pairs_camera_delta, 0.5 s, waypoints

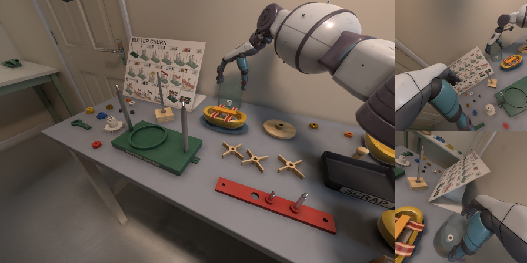R 150 -215 700, 0 79 61, -75 -40 53, 102, tips 22 -2 154, 30 120 155, 6 120 154. L -373 -322 361, 0 79 61, -45 54 -71, 119, tips 21 14 152, 30 -130 154, 6 -130 154. Base. Camera 374, 0 -79 -61

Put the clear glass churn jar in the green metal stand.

R: position x=-5 y=-24 z=-23 rotation rx=-0.2 ry=+0.5 rz=+0.0 grip=-15 thumb thumb_x=+0 thumb_y=+35 thumb_z=+0 index index_x=-1 index_y=-24 index_z=+2 middle middle_x=+0 middle_y=-13 middle_z=+0 | L: position x=+0 y=+0 z=+0 rotation rx=+0.2 ry=+0.1 rz=-0.1 | base forward=+0 left=+0 turn_left=+0.0
